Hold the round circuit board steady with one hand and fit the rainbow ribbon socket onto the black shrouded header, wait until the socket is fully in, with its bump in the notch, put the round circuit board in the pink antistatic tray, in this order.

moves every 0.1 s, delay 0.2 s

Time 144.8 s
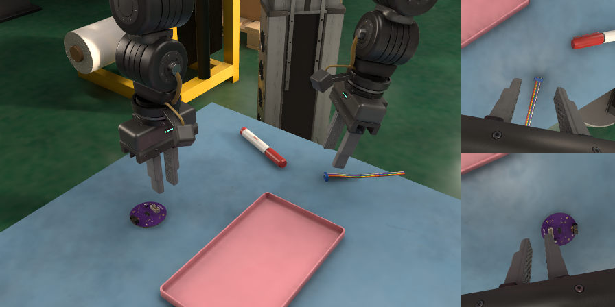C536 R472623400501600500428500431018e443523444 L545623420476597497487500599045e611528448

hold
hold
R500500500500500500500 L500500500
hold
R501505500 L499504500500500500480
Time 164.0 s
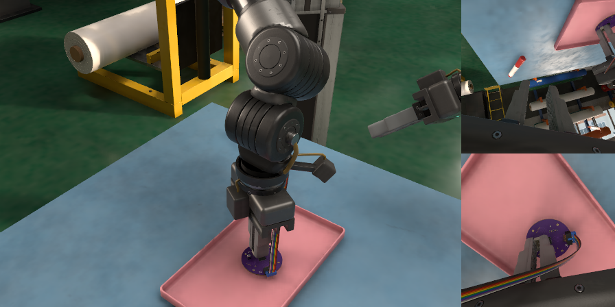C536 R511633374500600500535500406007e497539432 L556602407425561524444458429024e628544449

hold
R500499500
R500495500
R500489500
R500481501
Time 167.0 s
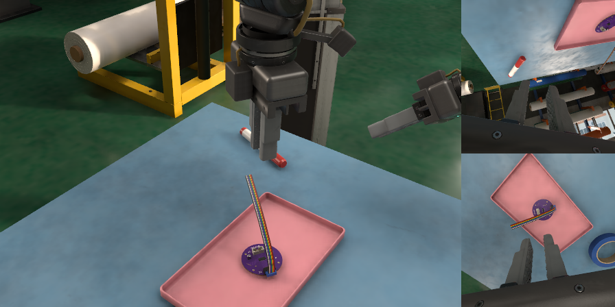C536 R510588374500600500535500406017e492507434 L556602407425561524444458429024e628544449

hold
hold
hold
hold
hold
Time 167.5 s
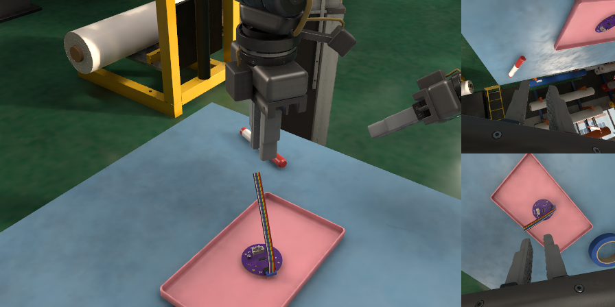C536 R510588374500600500535500406017e492507434 L556602407425561524444458429024e628544449

hold
hold
hold
hold
hold
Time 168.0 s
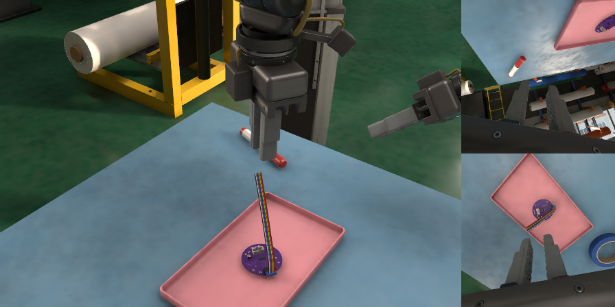C536 R510588374500600500535500406017e492507434 L556602407425561524444458429024e628544449

done
